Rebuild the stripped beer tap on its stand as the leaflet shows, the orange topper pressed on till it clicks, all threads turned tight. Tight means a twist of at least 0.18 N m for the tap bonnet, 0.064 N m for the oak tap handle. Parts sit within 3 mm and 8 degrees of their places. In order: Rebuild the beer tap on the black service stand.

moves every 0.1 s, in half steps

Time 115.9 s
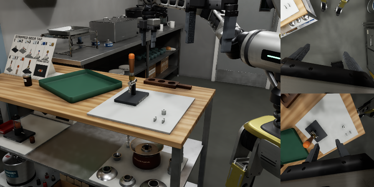C522 R508565555500600501565501424054e579524557 L535534396500600500546500411110e597493362

hold
hold
hold
hold
hold
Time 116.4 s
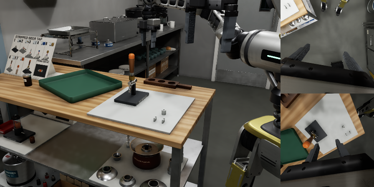C522 R508566555500600500565500424054e579524557 L535534396500600500546500411110e597494362

hold
hold
hold
hold
hold
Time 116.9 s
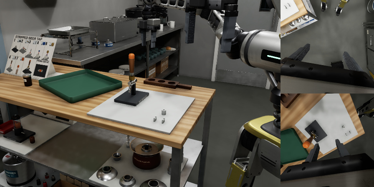C522 R508566555500600500565500424054e579524557 L535534396500600500546500411110e597494362

done
